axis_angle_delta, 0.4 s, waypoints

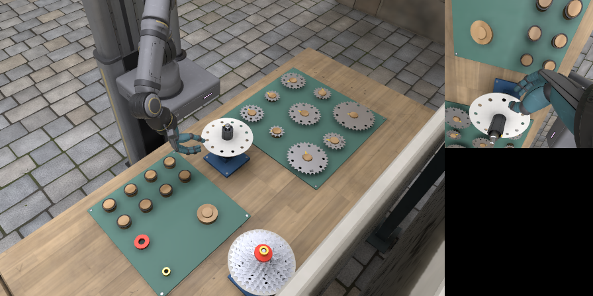R 406 -129 126, 49 78 -40, -25 -31 -92, 23, tips 11 25 104, 18 60 105, 3 61 106. Base. Camera 915 -550 892, -45 46 -77, 70 71 1

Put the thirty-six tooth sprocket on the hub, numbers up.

position: -1.2 -1.7 2.5; rotation: -0.74 0.67 -0.01 0.5; gripper: 4.5; thumb: 0.1 -1.5 0.0; index: 0.0 0.9 0.0; middle: 0.0 0.8 -0.1
base: 0.0 0.0 0.0
